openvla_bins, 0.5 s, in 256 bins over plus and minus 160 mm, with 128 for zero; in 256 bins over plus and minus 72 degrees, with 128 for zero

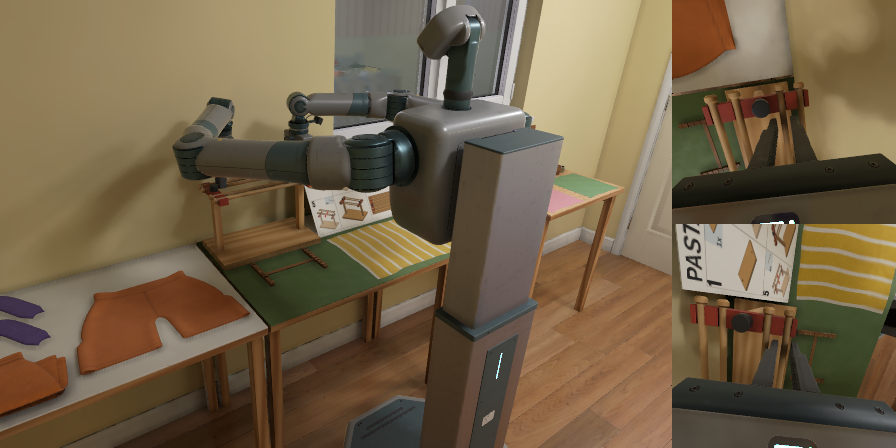R -125 -154 1668, -1 90 43, 55 37 -75, 22. L -387 -140 1615, -14 80 59, -55 -56 63, 22. Base. Camera 1622, 2 -90 -44

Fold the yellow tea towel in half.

160 103 120 128 146 136 58 199 134 88 128 111 114 44 128 128 128
